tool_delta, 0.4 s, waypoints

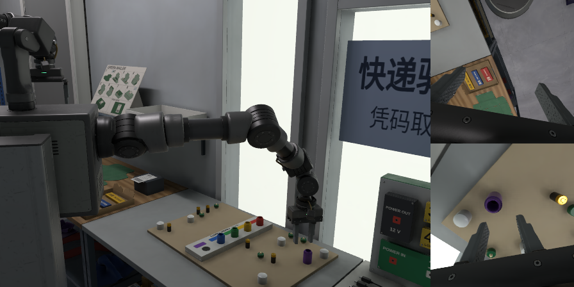R 309 648 1176, 0 100 0, -98 0 -19, 44. L -597 196 1339, 0 100 0, -98 0 -19, 110. Base. Camera 737, 0 25 97, 100 0 0

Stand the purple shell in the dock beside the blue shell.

R525491506500500500500 L500500500 B500500500
